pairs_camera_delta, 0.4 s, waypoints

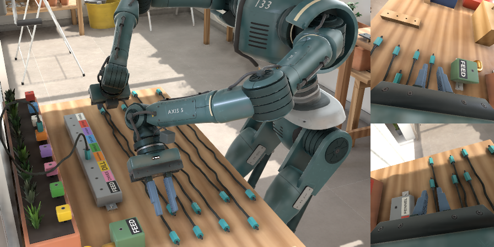R -245 -59 1481, -28 32 90, 92 -16 35, 24. L -41 180 1030, 27 93 -25, -92 17 -34, 24. Base. Camera 688, 0 -89 -46

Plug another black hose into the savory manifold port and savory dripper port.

R: position x=-14 y=+7 z=+43 | L: position x=+14 y=+41 z=-18 rotation rx=+0.6 ry=+0.4 rz=+0.2 | base forward=+0 left=+0 turn_left=+0.0
